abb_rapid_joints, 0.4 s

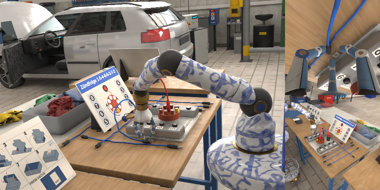R joints -24 57 -52 93 50 51 32, 574 -111 864, 6 -9 -99, 23 -97 10, 42, tips 0 -29 147, 25 14 146, -25 15 147. Torso joints 543. Base. Camera -28 1111 1496, 42 -86 -30, -91 -41 -9
MoveAbsJ [-23.9,56.5,-51.8,92.8,49.6,51.2,32.5], vmax, fine, tool0;
g_MoveTo 42.3;
Set_thumb [0.0,-29.0,146.5];
Set_index [25.3,14.5,146.4];
Set_middle [-25.5,14.6,146.7];
Set_torso [543.3];
Set_base [0.0,0.0,0.0];

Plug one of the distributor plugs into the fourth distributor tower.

MoveAbsJ [-25.9,52.1,-54.5,93.2,45.8,54.6,33.5], vmax, fine, tool0;
g_MoveTo 42.2;
Set_thumb [0.0,-29.2,146.4];
Set_index [25.6,14.8,146.5];
Set_middle [-25.4,14.5,146.8];
